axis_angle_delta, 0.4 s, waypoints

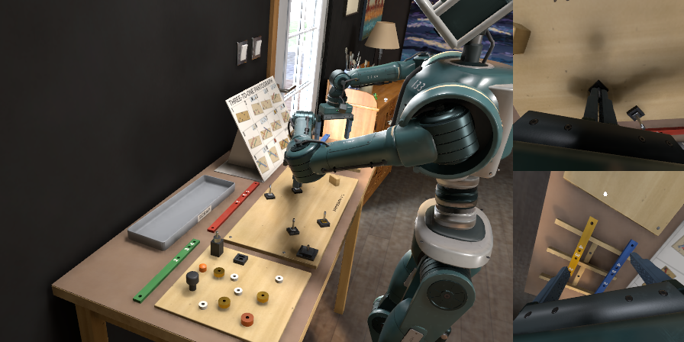R 389 -399 104, 1 0 -100, 76 65 0, 110. L 422 -110 34, 0 -1 -100, 31 95 0, 5. Base. Camera 102 1058 642, 33 -84 -43, -92 -39 4

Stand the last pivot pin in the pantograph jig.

right position: 0.0 0.0 0.0
left position: 0.0 0.0 -0.1; gripper: 1.7
base: 0.0 0.0 0.0
